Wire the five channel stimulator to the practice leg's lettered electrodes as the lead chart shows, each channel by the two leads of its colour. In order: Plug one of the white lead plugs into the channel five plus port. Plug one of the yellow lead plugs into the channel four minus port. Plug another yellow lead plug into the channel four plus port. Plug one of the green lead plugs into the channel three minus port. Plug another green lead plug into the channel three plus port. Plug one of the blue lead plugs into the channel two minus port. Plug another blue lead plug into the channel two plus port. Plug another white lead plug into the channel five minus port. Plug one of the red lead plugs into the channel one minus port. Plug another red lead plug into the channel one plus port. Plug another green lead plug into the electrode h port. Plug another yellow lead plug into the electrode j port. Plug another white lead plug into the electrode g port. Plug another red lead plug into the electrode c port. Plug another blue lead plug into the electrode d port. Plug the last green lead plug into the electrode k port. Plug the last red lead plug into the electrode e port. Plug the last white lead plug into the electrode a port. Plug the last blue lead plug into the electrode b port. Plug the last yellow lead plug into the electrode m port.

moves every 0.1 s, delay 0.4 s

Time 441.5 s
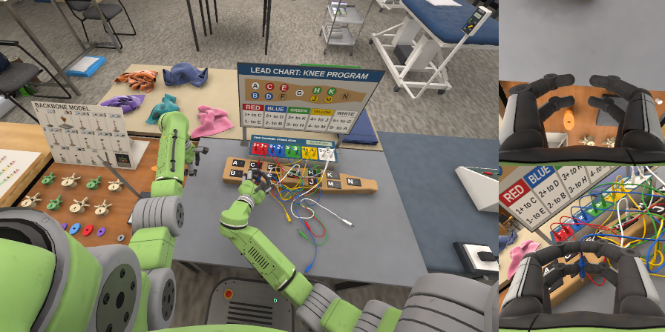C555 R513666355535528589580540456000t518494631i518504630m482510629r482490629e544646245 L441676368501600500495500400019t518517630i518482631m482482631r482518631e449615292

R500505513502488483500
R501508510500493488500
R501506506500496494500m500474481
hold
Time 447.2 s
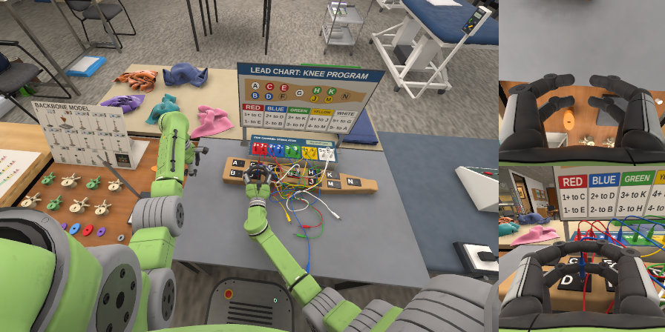C555 R510672367503500600600500497000t518494631i518504630m482510629r482490629e548648243 L441676368501600500495500400019t518517630i518482631m482482631r482518631e449615292

R501502499
R500502499
R500502499
R501503499
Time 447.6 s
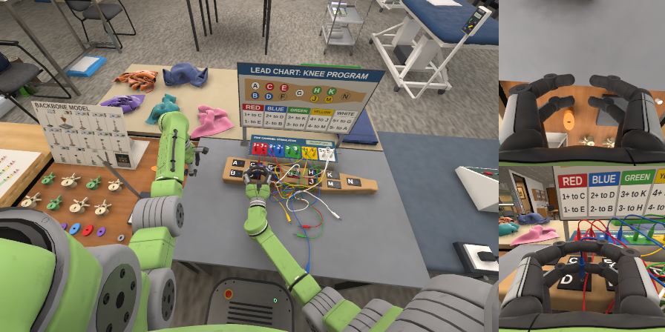C555 R510673367503500600600500497000t518494631i518504630m482510629r482490629e548648243 L441676368501600500495500400019t518517630i518482631m482482631r482518631e449615292

hold
hold
hold
R501506498
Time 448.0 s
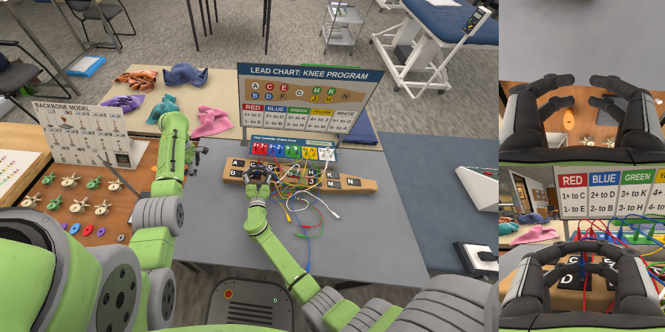C555 R510673368503499600600500497000t518494631i518504630m482510629r482490629e548648244 L441676369501600500495500400019t518517630i518482631m482482631r482518631e449615292

R501510497
R501511496
R502512496
R502513497r500526480
R502513497
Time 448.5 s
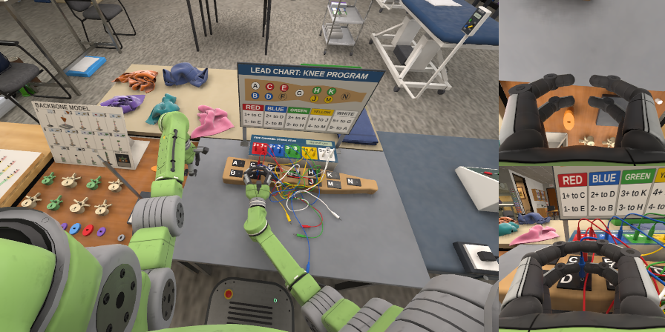C555 R510674368503500600600500497000t518494631i518504630m482510629r482490629e548648244 L441676369501600500495500400019t518517630i518482631m482482631r482518631e449615292

hold
R502509496
R501505497
R501500499
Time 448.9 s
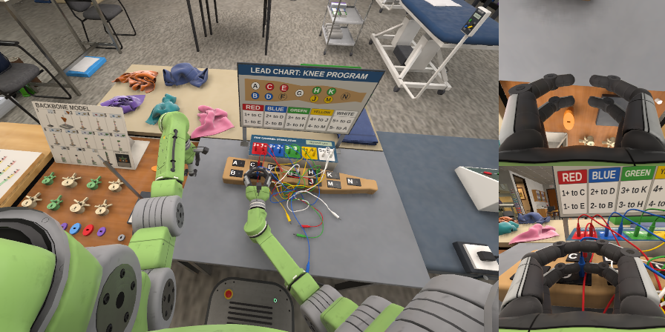C555 R510676368503499600600500497000t518494631i518504630m482510630r482490630e547648245 L441676369501600500495500400019t518517630i518482631m482482631r482518631e449615292

R501498499
R501496499
hold
hold
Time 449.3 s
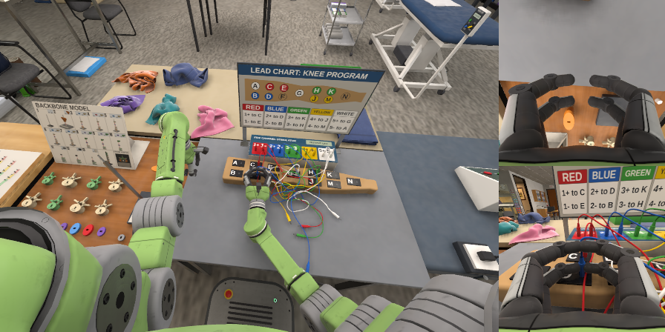C555 R510676368503499600600500497000t518494631i518504630m482510630r482490630e547648245 L441676369501600500495500400019t518517630i518482631m482482631r482518631e449615292

hold
R500498499t500517486i500476480m500477482r500524482
R500499499t500506493i500489491m500488491r500513491
Rt500493500i500507499m500502499r500498499
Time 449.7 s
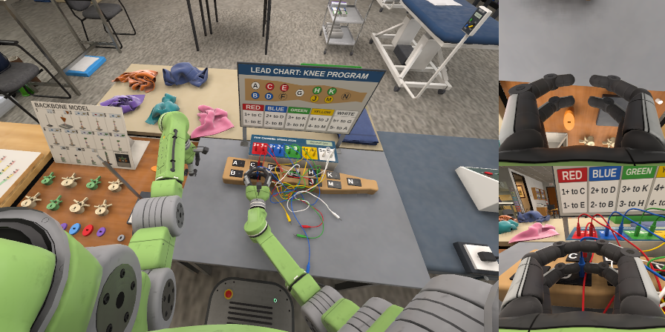C555 R510676367503500600600500497000t518494631i518504630m482510630r482490630e548648243 L441676368501600500495500400019t518517630i518482631m482482631r482518631e449615291

R501500499t500489501i500513501m500508501r500493501
Rt500489501i500515502m500509502r500492502
Rt500494500r500492502
R500500496i500505501m500503501r500497501
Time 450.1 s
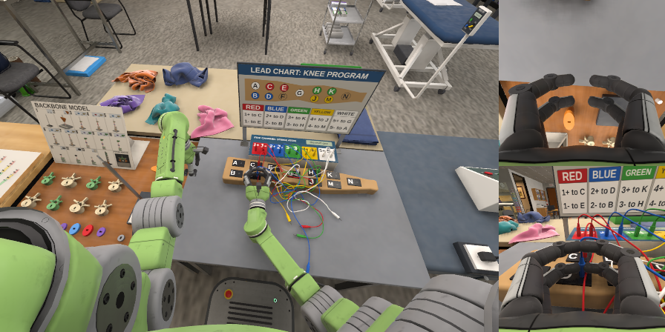C555 R510676367503500600600500497000t518493631i518504630m482510630r482490630e548648244 L441676368501600500495500400019t518517630i518482631m482482631r482518631e449615291

R500498491m500500499
R500496484m500499499r500501499
R501495478i500499500m500499500
R500493472
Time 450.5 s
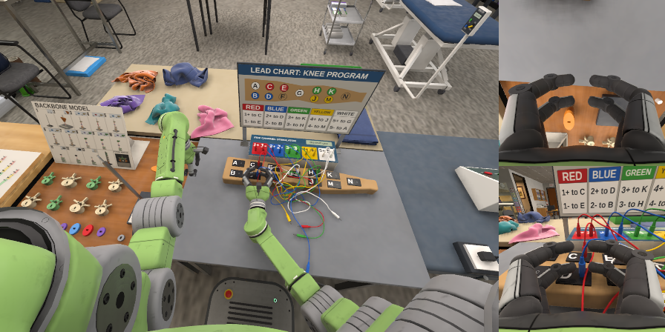C555 R510676367503500600600500497020t518482631i518517630m482518631r482482631e548648244 L441676368501600500495500400019t518517630i518482631m482482631r482518631e449615292

R500491467
R500490464i500499500
R500488464
R503478473
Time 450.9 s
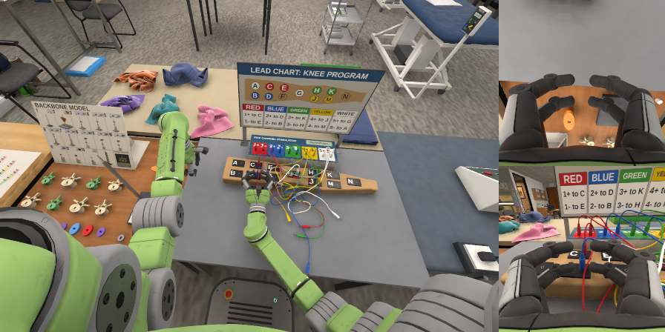C555 R510675361503500600600500497021t518482630i518519631m482518630r482482630e550648239 L441676368501600500495500400019t518517630i518482631m482482631r482518631e449615292

R509469483500501502500
R518469488499504512500
R524475489498507522500
R525484491498509530500
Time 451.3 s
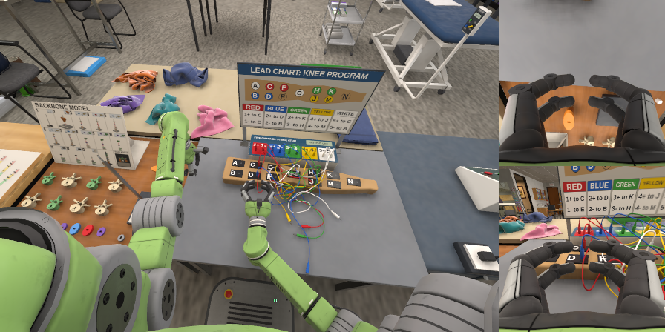C555 R510670347503500600600500497020t518482630i518518631m482517631r482482630e558647231 L441676369501600500495500400019t518517630i518482631m482482631r482518631e449615292

R522490493498511533500
R520495494498512534500
R518497495498513534500
R518498495498514534500
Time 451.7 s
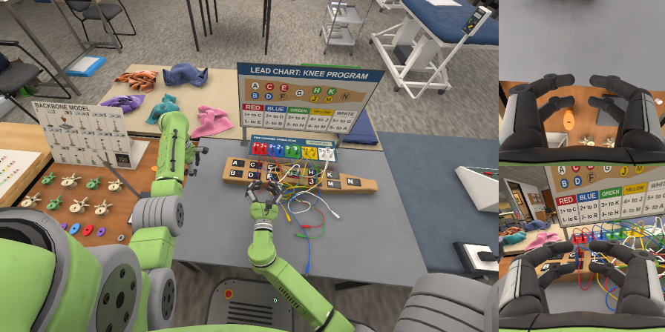C555 R516659341507503600598517492020t518482630i518518631m482517631r482482630e565645224 L441676369501600500495500400019t518517630i518482631m482482631r482518631e449615292

R517499496498515533500
R517500496499517532500
R516500496500518532500
R516500496500519531500
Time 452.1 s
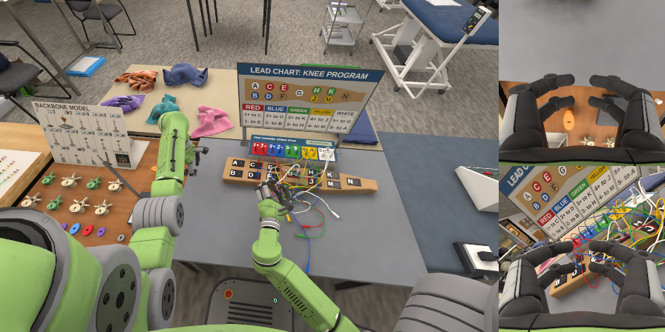C555 R525657339519513597576560476020t518482630i518517631m482517631r482482630e566644222 L441676369501600500495500400019t518517630i518482631m482482631r482518631e449615292

R516501497501520531500
R516501497501521530500
R516502497501522529500
R515502498502523528500
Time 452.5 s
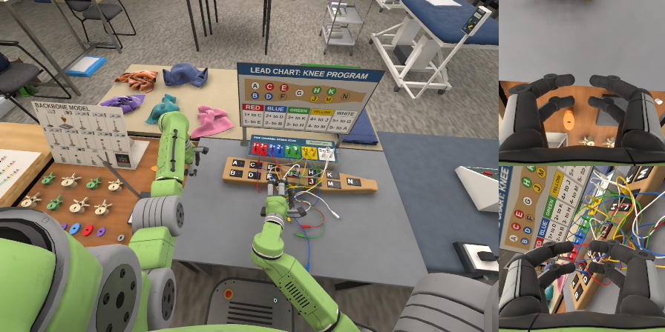C555 R533657337532527591532587463020t518482630i518517631m482517631r482482630e565644223 L441676369501600500495500400019t518517630i518482631m482482631r482518631e449615292

R515502498503524527500
R515503498503525526500
R515503498503526525500
R515503497503527524500
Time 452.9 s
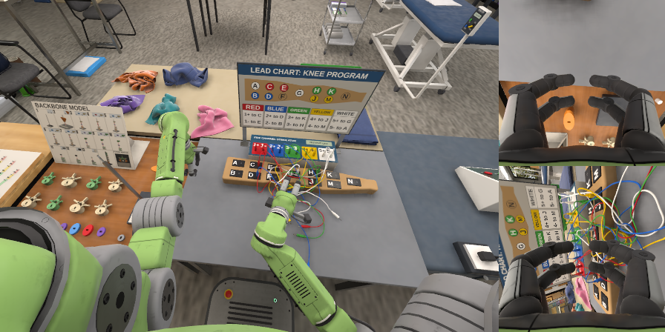C555 R540658336542543580480590462020t518482630i518517631m482517631r482482630e561644226 L441676369501600500495500400019t518517630i518482631m482482631r482518631e449615292

R515503498504528523500
R515504498504529523500
R515504498504529522500
R515504498504530520500
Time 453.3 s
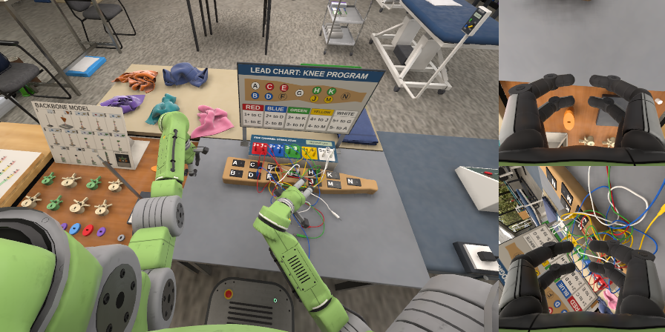C555 R546660335549557566437575482020t518482630i518517631m482517631r482482630e556645231 L441676369501600500495500400019t518517630i518482631m482482631r482518631e449615292

R515504498505530519500
R515505498505531519500
R516505498505531518500
R516506498505532517500
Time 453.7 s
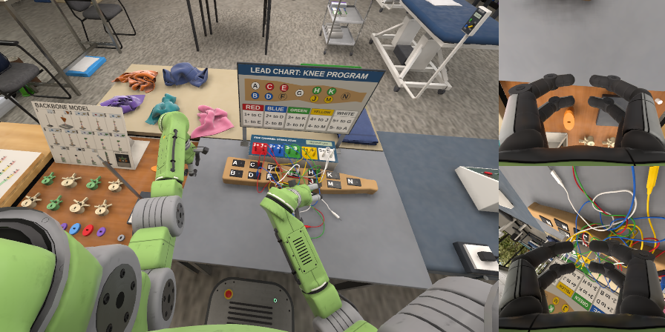C555 R553663333551571549415550517020t518482630i518517631m482517631r482482630e552644237 L441676369501600500495500400019t518517630i518482631m482482631r482518631e449615292

R516506498505532517500
R516506499505533516500
R516506498504533515500
R516507498504533514500
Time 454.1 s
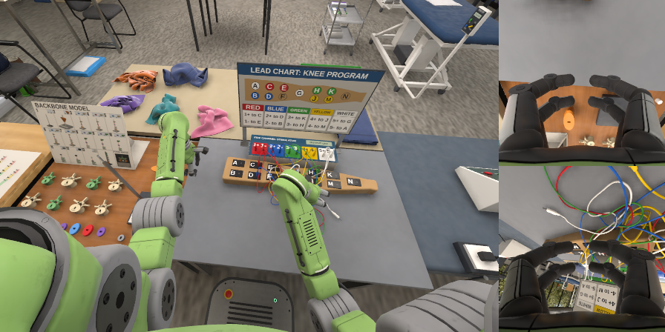C555 R559665332548582532422524558020t518482630i518517631m482517631r482482630e550643244 L441676368501600500495500400019t518517630i518482631m482482631r482518631e449615292

R516508498504533514500
R516509497504534514500
R517509497504534513500
R518510497504534512500
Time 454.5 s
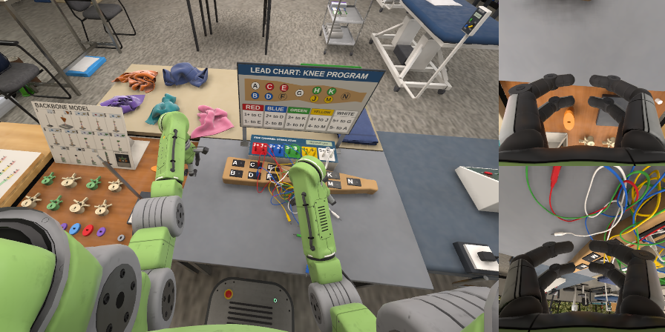C555 R565668332539591516455504589020t518482630i518517631m482517631r482482630e550640250 L441676368501600500495500400019t518517630i518482631m482482631r482518631e449615292

R518511497503534512500
R518512497503534512500
R519514498503534512500
R518517497502531510500
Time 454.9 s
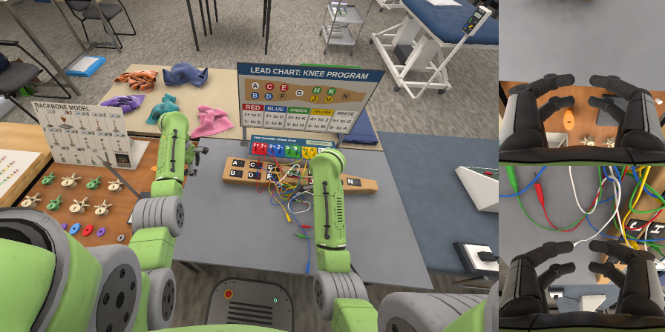C555 R572673331525597505503494600020t518482630i518517631m482517631r482482630e552636254 L441676368501600500495500400019t518517630i518482631m482482631r482518631e449615291

R517518497501526508500
R514520497501517505500
R510520498501509503500
R504513498501504501500
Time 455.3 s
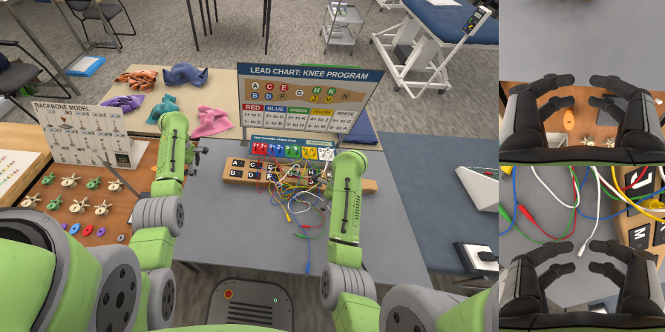C555 R579678330509600500552495585020t518482630i518517631m482517631r482482630e556634257 L441676368501600500495500400019t518517630i518482631m482482631r482518631e449615291

R501504499
hold
hold
R500509500500504499500
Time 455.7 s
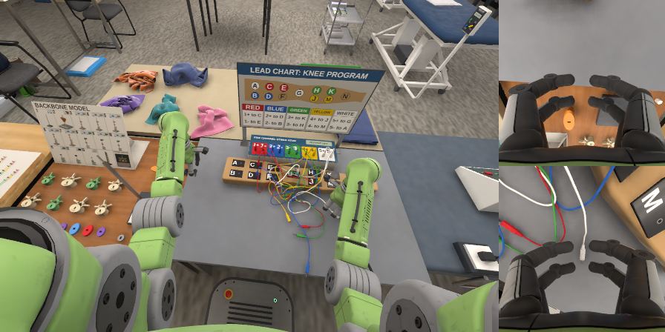C555 R585687329500600499574501568020t518482630i518517631m482517631r482482630e559634257 L441676368500600500495500400019t518517630i518482631m482482631r482518631e449615291

R501518501500507500500
R501520501500505500500
R500516499
R499512499
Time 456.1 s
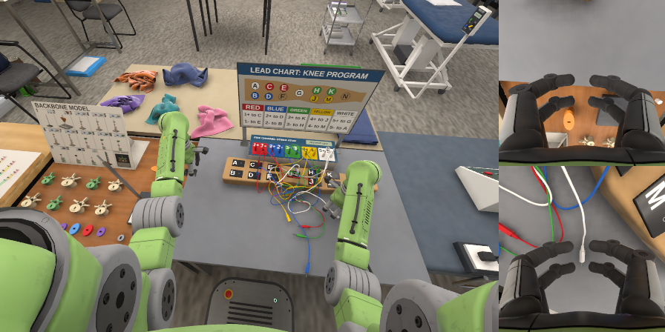C555 R585688329500600500574500567020t518482630i518517631m482517631r482482630e559635257 L441676368501600500495500400019t518517630i518482631m482482631r482518631e449615291

R500508499
R500505499
R500503499
hold
